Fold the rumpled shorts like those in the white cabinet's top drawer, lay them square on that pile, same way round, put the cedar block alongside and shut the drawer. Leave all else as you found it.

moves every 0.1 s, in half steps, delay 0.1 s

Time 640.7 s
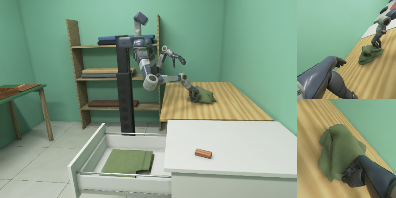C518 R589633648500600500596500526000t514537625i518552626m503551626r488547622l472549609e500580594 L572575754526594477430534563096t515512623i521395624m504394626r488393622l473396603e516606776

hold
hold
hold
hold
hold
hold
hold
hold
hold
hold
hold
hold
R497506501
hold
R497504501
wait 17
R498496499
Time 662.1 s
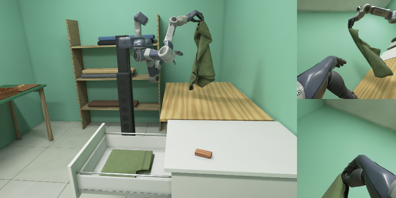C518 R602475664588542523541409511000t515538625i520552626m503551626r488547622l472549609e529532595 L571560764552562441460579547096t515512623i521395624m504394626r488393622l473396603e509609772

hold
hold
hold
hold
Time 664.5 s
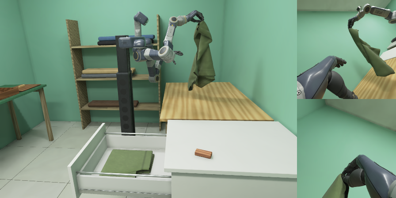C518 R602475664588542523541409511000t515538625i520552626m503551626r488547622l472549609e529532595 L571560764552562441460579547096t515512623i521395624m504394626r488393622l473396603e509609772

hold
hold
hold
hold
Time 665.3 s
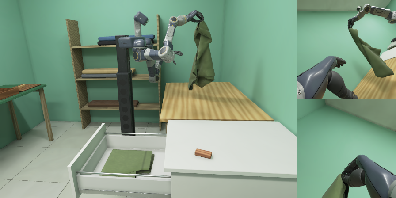C518 R602475664588542523541409511000t515538625i520552626m503551626r488547622l472549609e529532595 L571560764552562441460579547096t515512623i521395624m504394626r488393622l473396603e509609772

hold
hold
hold
hold
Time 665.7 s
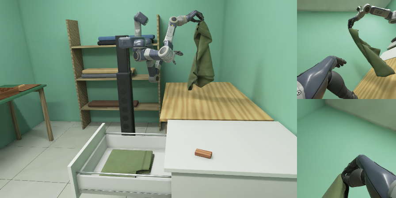C518 R602475664588542523541409511000t515538625i520552626m503551626r488547622l472549609e529532595 L571560764552562441460579547096t515512623i521395624m504394626r488393622l473396603e509609772

hold
hold
hold
hold
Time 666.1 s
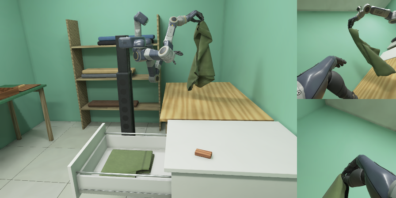C518 R602475664588542523541409511000t515538625i520552626m503551626r488547622l472549609e529532595 L571560764552562441460579547096t515512623i521395624m504394626r488393622l473396603e509609772

hold
hold
hold
hold
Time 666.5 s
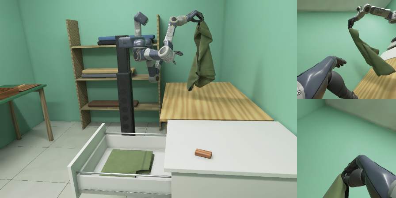C518 R602475664588542523541409511000t515538625i520552626m503551626r488547622l472549609e529532595 L571560764552562441460579547096t515512623i521395624m504394626r488393622l473396603e509609772

hold
hold
hold
hold
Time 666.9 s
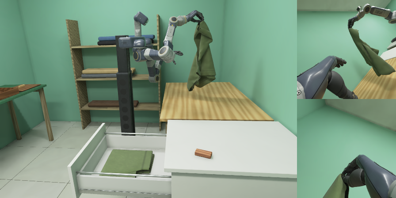C518 R602475664588542523541409511000t515538625i520552626m503551626r488547622l472549609e529532595 L571560764552562441460579547096t515512623i521395624m504394626r488393622l473396603e509609772

hold
hold
hold
hold
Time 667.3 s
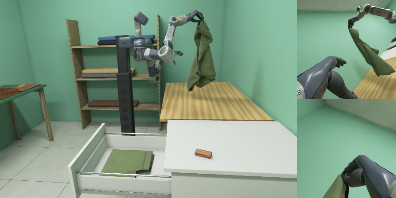C518 R602475664588542523541409511000t515538625i520552626m503551626r488547622l472549609e529532595 L571560764552562441460579547096t515512623i521395624m504394626r488393622l473396603e509609772

hold
hold
hold
hold
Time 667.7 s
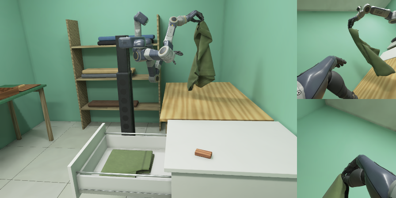C518 R602475664588542523541409511000t515538625i520552626m503551626r488547622l472549609e529532595 L571560764552562441460579547096t515512623i521395624m504394626r488393622l473396603e509609772

hold
hold
hold
hold
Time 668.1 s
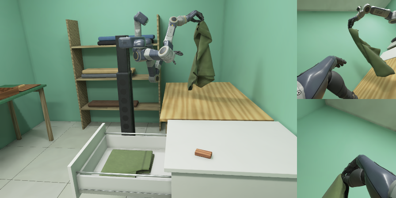C518 R602475664588542523541409511000t515538625i520552626m503551626r488547622l472549609e529532595 L571560764552562441460579547096t515512623i521395624m504394626r488393622l473396603e509609772

hold
hold
hold
hold
hold
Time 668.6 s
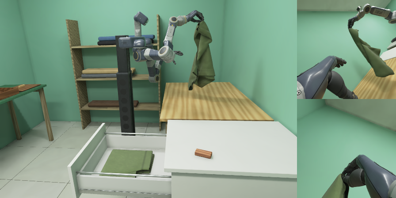C518 R602475664588542523541409511000t515538625i520552626m503551626r488547622l472549609e529532595 L571560764552562441460579547096t515512623i521395624m504394626r488393622l473396603e509609772

hold
hold
hold
hold
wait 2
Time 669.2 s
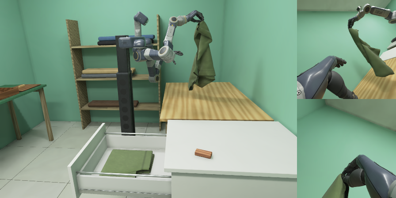C518 R602475664588542523541409511000t515538625i520552626m503551626r488547622l472549609e529532595 L571560764552562441460579547096t515512623i521395624m504394626r488393622l473396603e509609772

hold
hold
hold
hold
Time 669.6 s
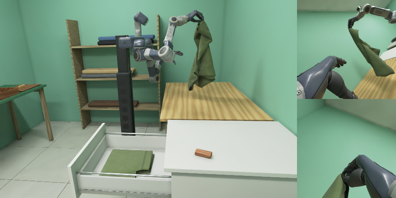C518 R602475664588542523541409511000t515538625i520552626m503551626r488547622l472549609e529532595 L571560764552562441460579547096t515512623i521395624m504394626r488393622l473396603e509609772

hold
hold
hold
hold
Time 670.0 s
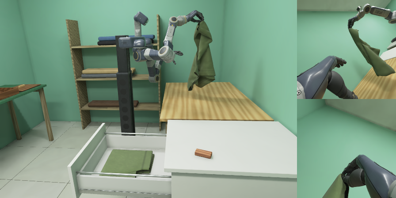C518 R602475664588542523541409511000t515538625i520552626m503551626r488547622l472549609e529532595 L571560764552562441460579547096t515512623i521395624m504394626r488393622l473396603e509609772

hold
hold
hold
hold
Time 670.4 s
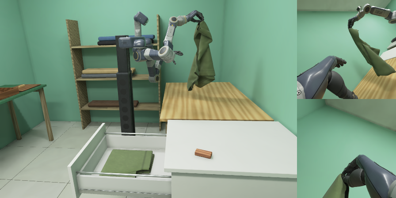C518 R602475664588542523541409511000t515538625i520552626m503551626r488547622l472549609e529532595 L571560764552562441460579547096t515512623i521395624m504394626r488393622l473396603e509609772

hold
hold
hold
hold
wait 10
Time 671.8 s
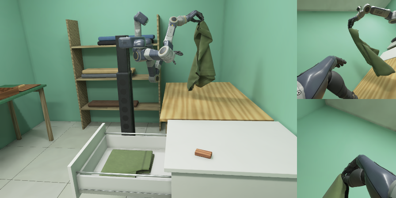C518 R602475664588542523541409511000t515538625i520552626m503551626r488547622l472549609e529532595 L571560764552562441460579547096t515512623i521395624m504394626r488393622l473396603e509609772

hold
hold
hold
hold
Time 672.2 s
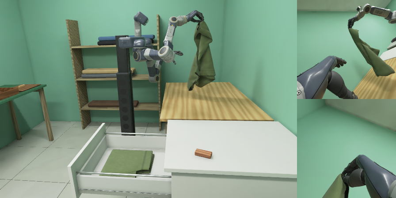C518 R602475664588542523541409511000t515538625i520552626m503551626r488547622l472549609e529532595 L571560764552562441460579547096t515512623i521395624m504394626r488393622l473396603e509609772

hold
hold
hold
hold
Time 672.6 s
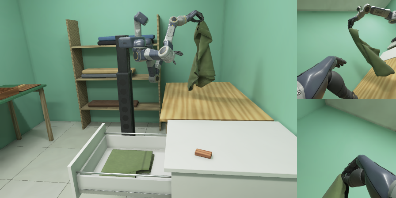C518 R602475664588542523541409511000t515538625i520552626m503551626r488547622l472549609e529532595 L571560764552562441460579547096t515512623i521395624m504394626r488393622l473396603e509609772

hold
hold
hold
hold
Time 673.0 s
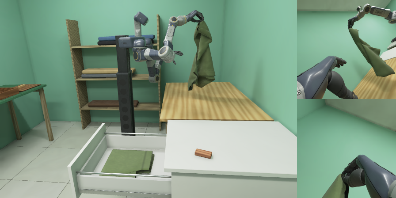C518 R602475664588542523541409511000t515538625i520552626m503551626r488547622l472549609e529532595 L571560764552562441460579547096t515512623i521395624m504394626r488393622l473396603e509609772

hold
hold
hold
hold
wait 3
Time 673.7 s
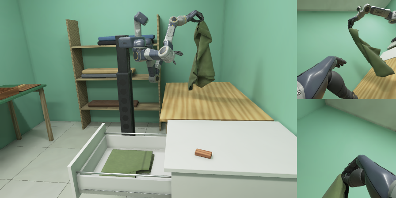C518 R602475664588542523541409511000t515538625i520552626m503551626r488547622l472549609e529532595 L571560764552562441460579547096t515512623i521395624m504394626r488393622l473396603e509609772

hold
hold
hold
hold
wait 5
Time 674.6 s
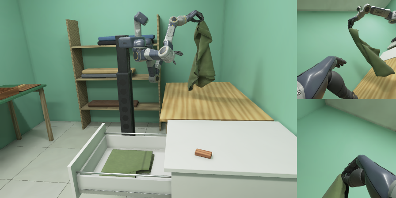C518 R602475664588542523541409511000t515538625i520552626m503551626r488547622l472549609e529532595 L571560764552562441460579547096t515512623i521395624m504394626r488393622l473396603e509609772

hold
hold
hold
hold
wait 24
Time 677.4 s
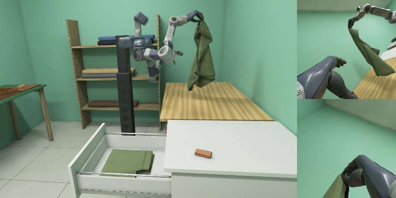C518 R602475664588542523541409511000t515538625i520552626m503551626r488547622l472549609e529532595 L571560764552562441460579547096t515512623i521395624m504394626r488393622l473396603e509609772

hold
hold
hold
hold
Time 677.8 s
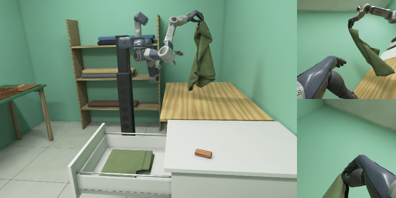C518 R602475664588542523541409511000t515538625i520552626m503551626r488547622l472549609e529532595 L571560764552562441460579547096t515512623i521395624m504394626r488393622l473396603e509609772

hold
hold
hold
hold
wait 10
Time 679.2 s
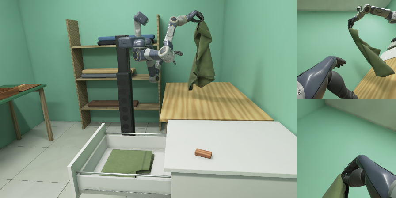C518 R602475664588542523541409511000t515538625i520552626m503551626r488547622l472549609e529532595 L571560764552562441460579547096t515512623i521395624m504394626r488393622l473396603e509609772

hold
hold
hold
hold
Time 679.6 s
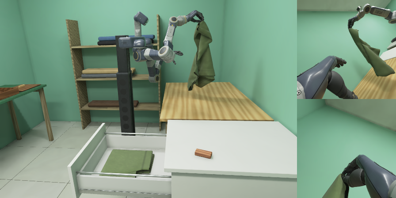C518 R602475664588542523541409511000t515538625i520552626m503551626r488547622l472549609e529532595 L571560764552562441460579547096t515512623i521395624m504394626r488393622l473396603e509609772

hold
hold
hold
hold
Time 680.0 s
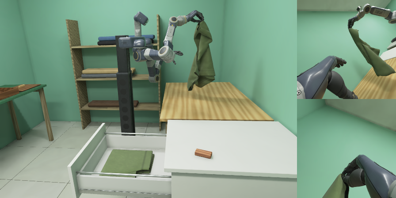C518 R602475664588542523541409511000t515538625i520552626m503551626r488547622l472549609e529532595 L571560764552562441460579547096t515512623i521395624m504394626r488393622l473396603e509609772

hold
hold
hold
hold
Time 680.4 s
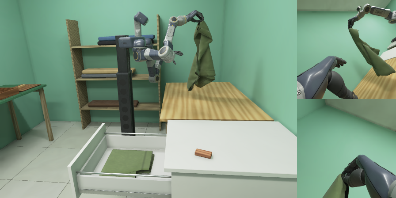C518 R602475664588542523541409511000t515538625i520552626m503551626r488547622l472549609e529532595 L571560764552562441460579547096t515512623i521395624m504394626r488393622l473396603e509609772

hold
hold
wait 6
Re524524518
Re548550541
